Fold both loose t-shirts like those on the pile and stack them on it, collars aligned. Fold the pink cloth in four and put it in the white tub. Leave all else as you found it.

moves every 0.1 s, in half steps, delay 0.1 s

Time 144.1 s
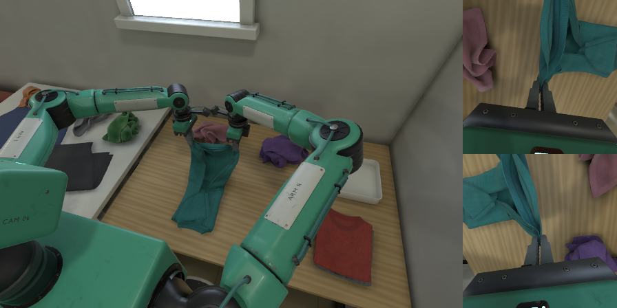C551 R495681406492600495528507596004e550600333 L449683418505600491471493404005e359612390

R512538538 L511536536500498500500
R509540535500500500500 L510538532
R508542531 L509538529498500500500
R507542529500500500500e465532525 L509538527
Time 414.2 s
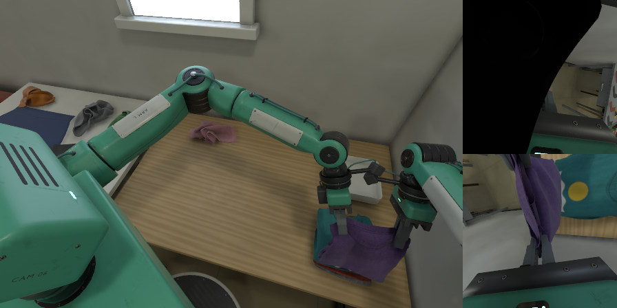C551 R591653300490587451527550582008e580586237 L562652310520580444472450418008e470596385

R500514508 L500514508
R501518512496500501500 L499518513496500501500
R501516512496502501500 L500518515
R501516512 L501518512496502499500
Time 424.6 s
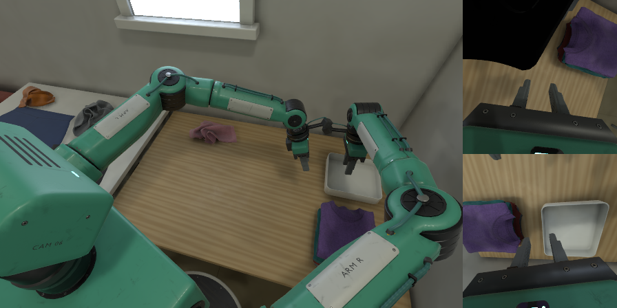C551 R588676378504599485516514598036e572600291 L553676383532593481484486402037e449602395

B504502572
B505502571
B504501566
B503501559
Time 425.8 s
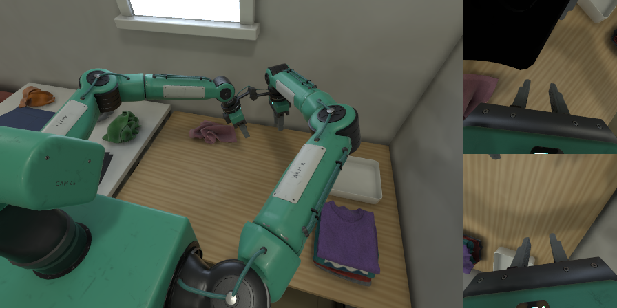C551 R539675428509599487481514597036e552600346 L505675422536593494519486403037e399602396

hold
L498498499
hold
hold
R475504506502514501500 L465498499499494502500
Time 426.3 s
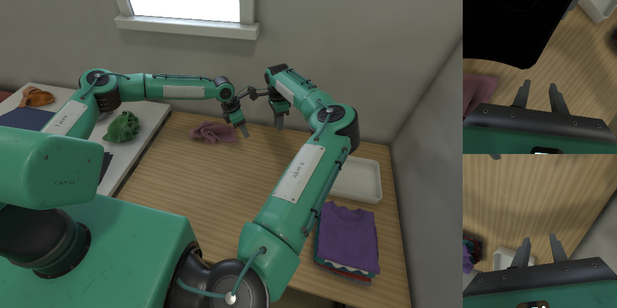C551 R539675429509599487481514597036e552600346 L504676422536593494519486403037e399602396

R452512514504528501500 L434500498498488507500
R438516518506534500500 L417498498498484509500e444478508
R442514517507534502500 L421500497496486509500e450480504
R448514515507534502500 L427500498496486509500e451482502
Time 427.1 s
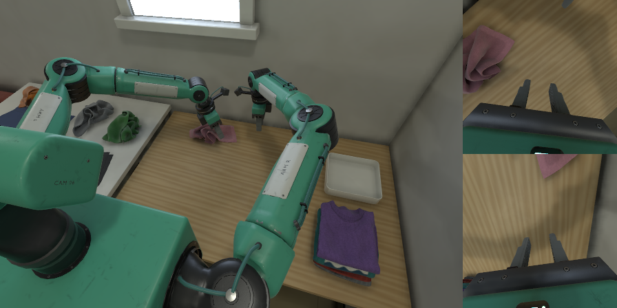C551 R519682436501600492526507596036e543605352 L477676422527596497539486409037e379593398

R458516513507534502500 L435502498496486509500e467492498
R460516512507532502500 L439502497496486509500e470490497
R462518514506534500500 L442502498496486509500
R464520513506534500500 L444502500496484509500
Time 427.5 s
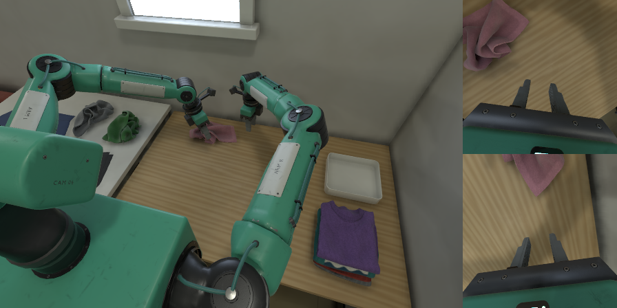C551 R510687440499600497549503587036e538607354 L463677422521598496549486414037e370590397

R464518513507534502500 L449502501498484509500
R468518512507534502500e474512511 L451502500498486509500e490500501
R470518512507532502500 L454500499498486509500e484490496
R472520511507532502500 L454502499498478507500
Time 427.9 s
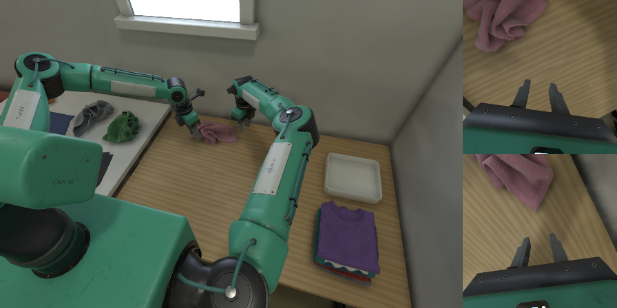C551 R503691443497600502570500572036e534609357 L452678422515599496560488421037e363588396

R471520509507534502500 L455502501498472507500
R473520509507534502500 L457502501500470506500
R478518510507534502500 L459504500500472506500
R480520509505534503500 L463504499500472506500
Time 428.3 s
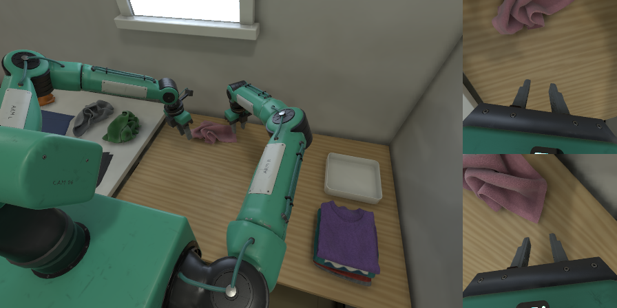C551 R497696446497600507585499552036e530612358 L443679423511599498575490434037e358585394

R481520507505534503500e475514508 L463504501500470506500
R483520506507532502500e477510508 L465504501500470506500e475514498
R485518508507530502500 L467504500500470506500
R485522508504524501500 L467506500500470506500
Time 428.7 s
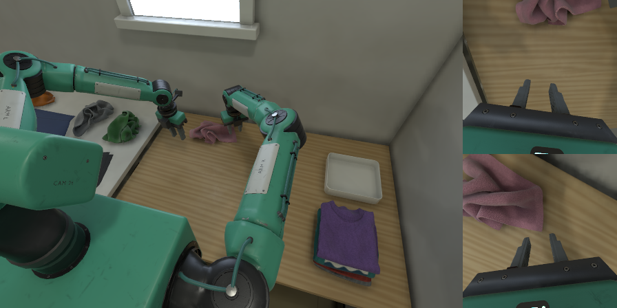C551 R493701448497599512596499529036e527614359 L435680423507600499588493453037e353585393

R489522507504516501500 L469506500500470506500e485512500
R491520506505510503500 L471504501501472506500e480524501
R491522506503508503500 L473506501501472506500
R491524506502508501500 L477506500499470504500
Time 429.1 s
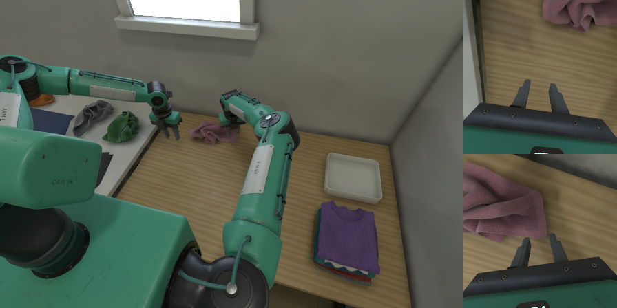C551 R491706451498599515598500518036e523617360 L428682424503600501596497473037e348587393

R495522505504508501500 L480506501499472504500
L488502501499482504500
R501502498 L498500499500494502500
hold
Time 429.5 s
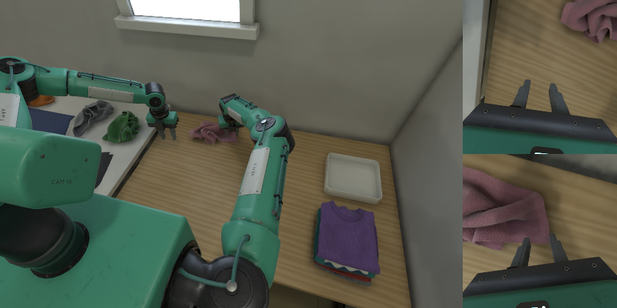C551 R489710452498599517599500514036e521621361 L424683425500600500599500489037e346588393

hold
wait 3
R501496498 L503496497
hold
hold
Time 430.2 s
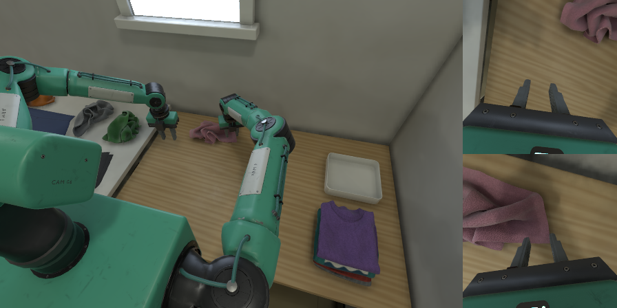C551 R490710452498598517599500514036e521621361 L425683425500600500599500489037e347588393

hold
R503504495498502500500
R505510495498504500500
R505514495498504500500
R503514495498504499500
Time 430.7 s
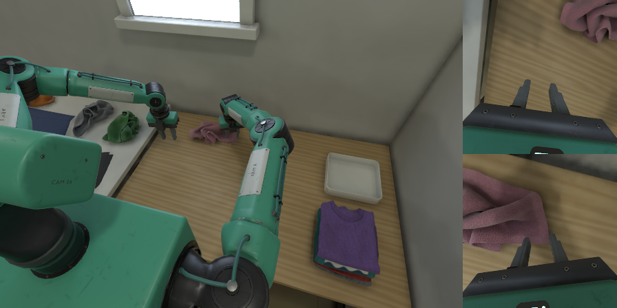C551 R490711452498599516599500512036e520622361 L425683425500600500599500489037e347588393

R503514495498504499500
R505512495
R505510495498504500500 L501498496
R505510495
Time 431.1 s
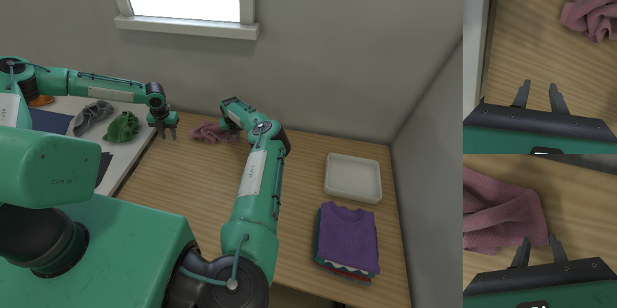C551 R491715451499599515600500510036e519625361 L425683425500600500599500489037e347588393

R503508495 L501498498
R501502496
hold
hold
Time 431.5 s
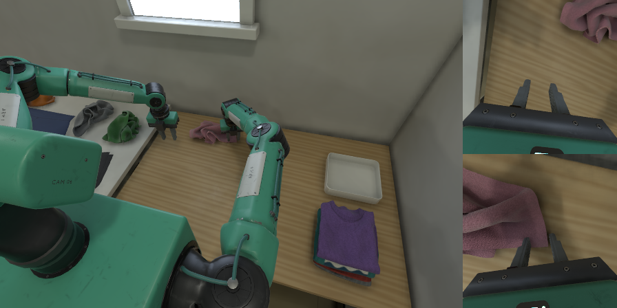C551 R491716451499599514600500508036e518626361 L425683425500600500599500489037e347588393

hold
R501500498
R501502498
R500504498
R500504498
hold
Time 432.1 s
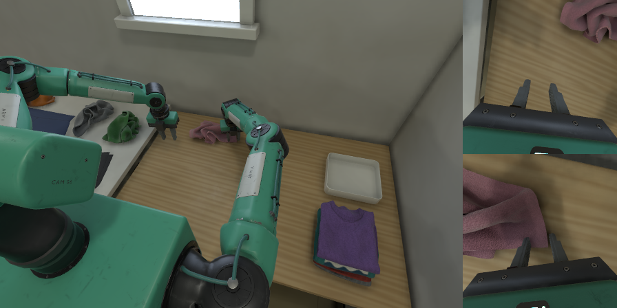C551 R491717451499599514600500508036e517627361 L425683425500600500599500489037e347588393

R501504496
hold
R501504496500500500495
R499504496
R497504497500500498495
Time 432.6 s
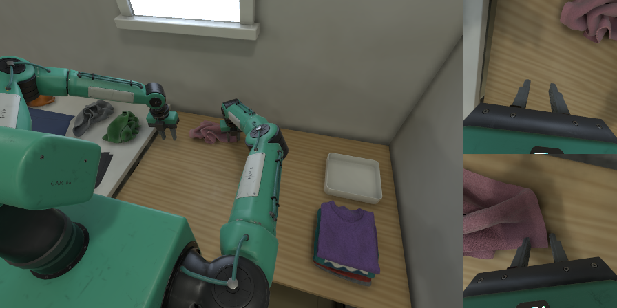C551 R491717451498599514600501508032e517627361 L425683425500600500599500489037e347588393

R495504497
R495504495500500500495
R495504495
R497504495500500500496
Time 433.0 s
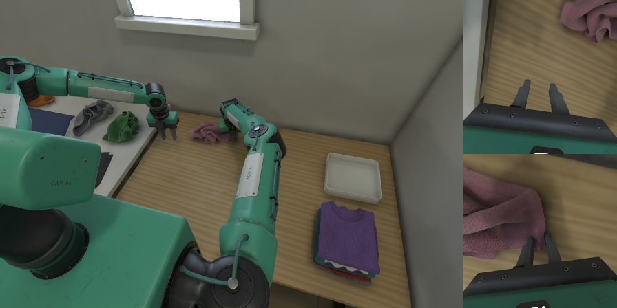C551 R490717451498599513600500508022e516628361 L425683425500600500599500489037e347588393

R495504495
R495504495500500500496
R493504496
R495504495500500500493
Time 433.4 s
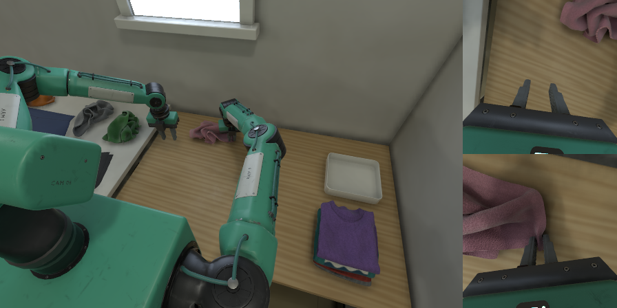C551 R489717451498599513600501508013e516628361 L425683425500600500599500489037e347588393

R492504494500500500493
R492504494
hold
R495504495
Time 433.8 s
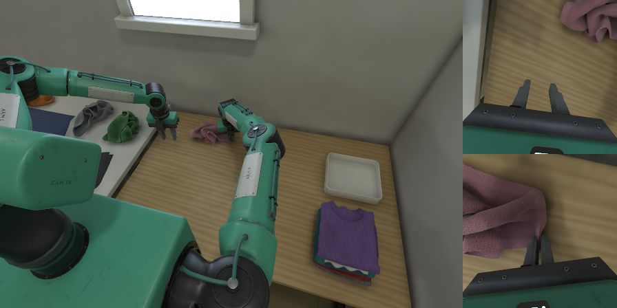C551 R488717451498599513600500508006e515627361 L425683425500600500599500489037e347588393

R497504497500500500490
hold
hold
hold
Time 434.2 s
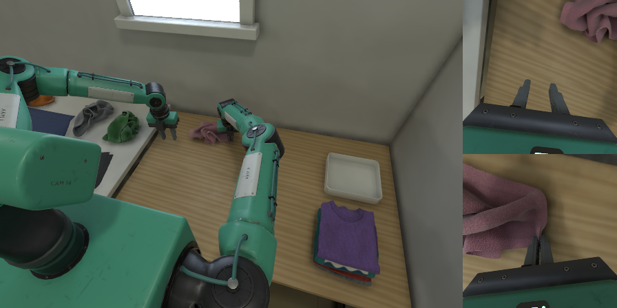C551 R487717451499599513600500508004e515628361 L425683425500600500599500489037e347588393

hold
R504490491502498501500
R506482484502496501500
R510474481503494503500
R509472477501494504500
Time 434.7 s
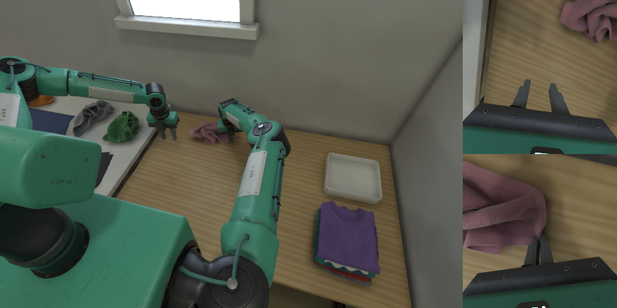C551 R488715450498599514599501510004e519625361 L425683425500600500599500489037e347588393

R511472477501496504500
R509478477501496504500
R511480477503494503500
R512484474502494501500
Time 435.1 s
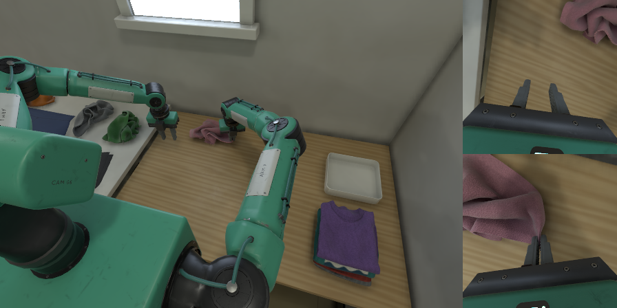C551 R490710445494599516599503514004e528620359 L425683425500600500599500489037e347588393

R513490470502494501500
R511492470502492501500e528486489
R511492468502492501500
R512494466504492501500
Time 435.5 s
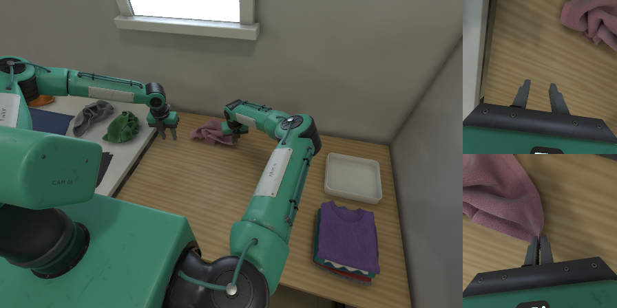C551 R492708440493598518598504519004e536616356 L425683425500600500599500489037e347588393

R514494466504492501500
R513494464502492501500
R513494462502492500500
R513494460504492499500
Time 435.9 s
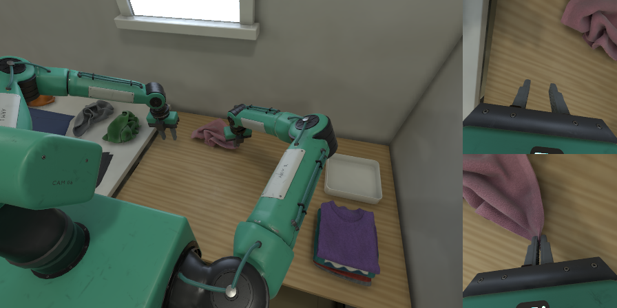C551 R495707432491598520597504524004e544612352 L425683425500600500599500489037e347588393

R514494457504490499500e531484482 Le505506503
R513496455504490501500
R513494455504492501500
R515496453502492500500
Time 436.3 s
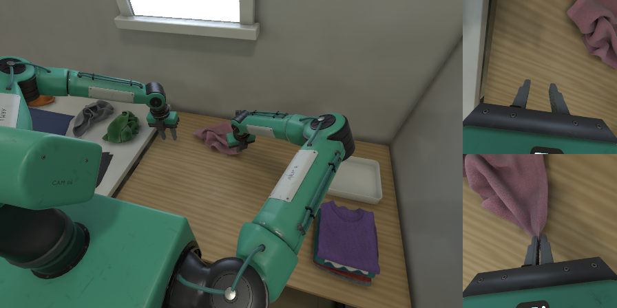C551 R497706424490597522595503531004e551608347 L425683425500600500599500489037e347588393

R514496451502492500500
R514496449504492501500
R515494447504492501500e534488471
R517496444504492501500e530482472
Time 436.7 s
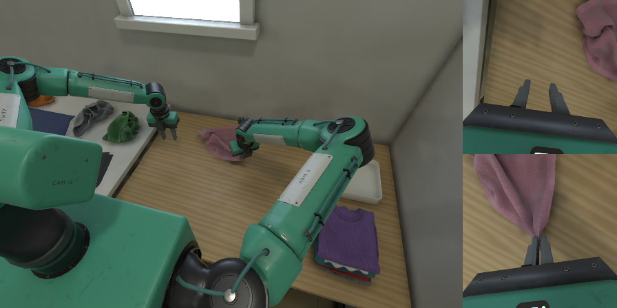C551 R501706413489596525593502536004e559605341 L425683425500600500599500489037e347588393

R516498442504492499500e533496469
R514498441502490500500e545522458
R516498440502490500500
R517498438504492501500
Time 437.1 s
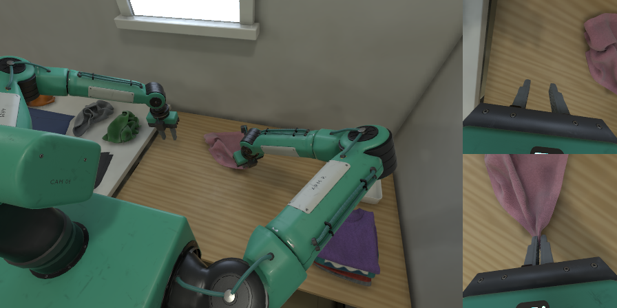C551 R504705401487596526591501542004e568605333 L425683425500600500599500489037e347588393

R517496436504492501500
R516496434504492499500
R516498434504492499500
R518500432502492501500e542524438
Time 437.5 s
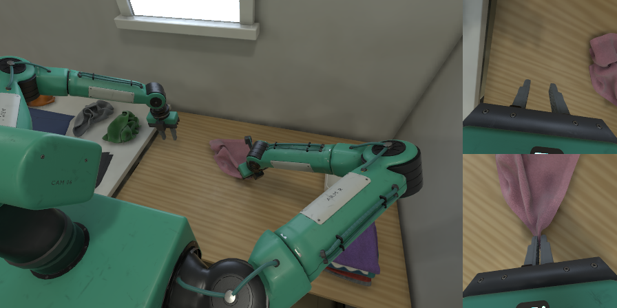C551 R507705388486595529588499547004e576605322 L425683425500600500599500489037e347588393

R519500429502492501500
R518498432504492499500
R510496456
R500498485500498500500
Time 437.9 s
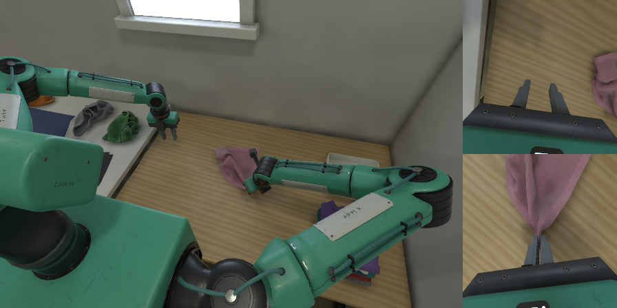C551 R511705373484594531586498552004e584609308 L425683424500600500599500489037e347588393

hold
hold
hold
hold
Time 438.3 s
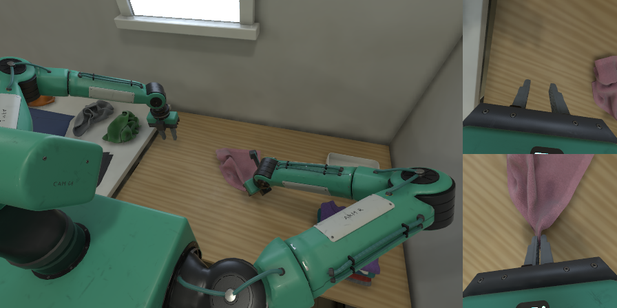C551 R511705373484594530585498552004e585609307 L425683425500600500599500489037e347588393

hold
hold
R500500498
L522500498
R500498498 L564502498504500499500e562502517
